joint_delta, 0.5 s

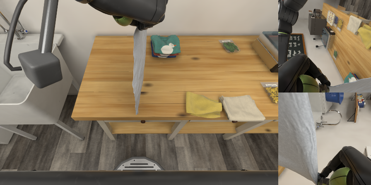R joints 123 24 -105 78 109 -38 -50, 637 -7 1278, 74 -1 -67, 1 100 0, 0, tips 14 38 126, 17 50 125, 6 45 63, -10 43 56, -22 42 51. L joints 122 36 -73 129 86 -66 1, 367 -2 1282, 70 -2 -71, 1 100 -1, 0, tips 9 -42 125, 17 -50 125, 6 -45 63, -10 -43 56, -22 -42 51. Torso joints 470. Base. Head 0 56. Camera 107 0 1427, 55 0 -83, 0 -100 0

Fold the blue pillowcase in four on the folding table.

R499516502511499496494500t503522492i504482493m500500500r500500500l500500500 L505478497497490496520500t509479493i504519492m500500501r500500500l500500500 E500500
